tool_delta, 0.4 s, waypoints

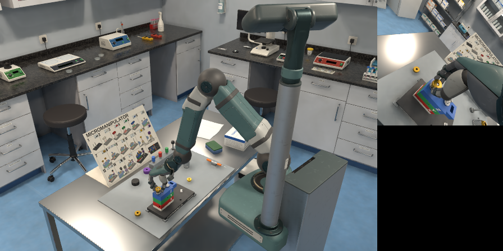R -135 984 1188, -1 100 0, -89 -1 46, 20, tips 15 29 124, 24 63 125, 6 64 125. Base. Camera 1125, 0 49 87, 100 0 0

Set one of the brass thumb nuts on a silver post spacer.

R500500503500500500528t500481500i500519500m500519500 B500500500
